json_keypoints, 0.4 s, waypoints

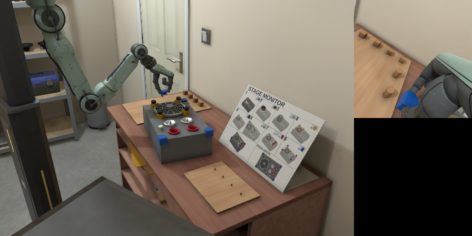R 569 -121 164, 1 0 -100, 93 -37 1, 15, tips 20 32 148, 21 79 150, 8 54 76, -14 51 67. Base. Camera -373 -1303 747, 59 68 -45, 75 -66 -2
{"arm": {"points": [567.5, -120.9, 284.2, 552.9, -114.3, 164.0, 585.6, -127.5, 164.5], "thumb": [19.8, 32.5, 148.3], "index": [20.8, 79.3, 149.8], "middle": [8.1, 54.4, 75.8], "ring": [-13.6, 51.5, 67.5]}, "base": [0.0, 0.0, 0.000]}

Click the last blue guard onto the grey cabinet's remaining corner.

{"arm": {"points": [475.3, -131.0, 294.4, 465.7, -127.1, 174.4, 484.6, -134.8, 174.4], "thumb": [20.5, 46.2, 144.6], "index": [22.2, 66.1, 146.0], "middle": [8.2, 53.5, 76.4], "ring": [-13.5, 50.6, 68.0]}}
